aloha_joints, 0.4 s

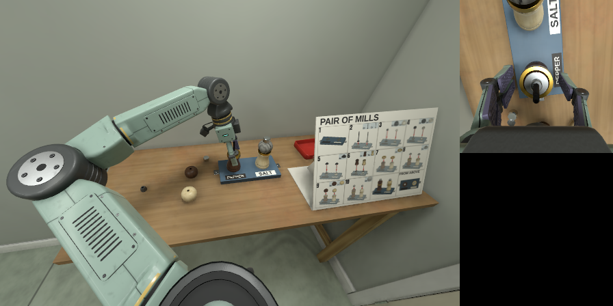R joints -52 105 75 108 62 88 -142, 663 -97 952, -3 -25 -97, -99 14 0, 74. Torso joints 601. Base. Head -9 41. Camera 239 -13 1339, 74 -12 -66, -16 -99 0
[-0.911, 1.835, 1.308, 1.893, 1.081, 1.528, -2.481, 0.61, 0.601, 0.000, 0.000, 0.000, -0.160, 0.721]

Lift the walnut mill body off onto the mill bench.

[-0.912, 1.835, 1.307, 1.893, 1.081, 1.528, -2.481, 0.29, 0.601, 0.000, 0.000, 0.000, -0.159, 0.720]
